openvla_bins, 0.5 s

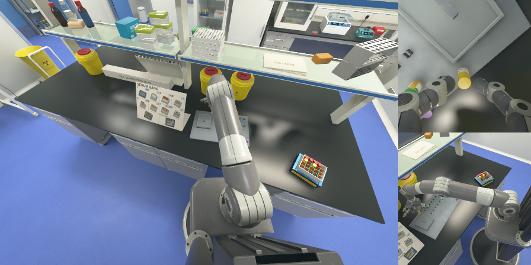R 116 -198 1121, -3 52 85, -57 -71 41, 27, tips 0 -26 176, 30 125 157, 0 24 178, -30 124 157. Base. Camera 892, 0 -56 -83

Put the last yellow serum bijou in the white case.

128 131 133 128 128 128 7 128 131 128 128 127 128 128 126 128 128 129 128 128 128 128
